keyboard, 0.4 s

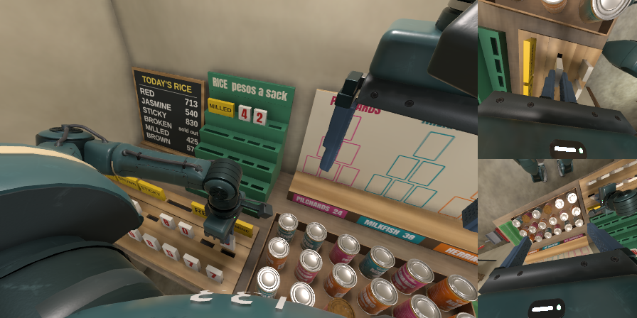R 144 152 133, 0 100 0, -83 0 56, 110. L -29 509 269, 0 100 0, -42 0 -91, 11. Base. Head 34 43. Camera 623, 0 68 73, 100 0 0

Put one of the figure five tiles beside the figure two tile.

L> d21 r70 w45 x4
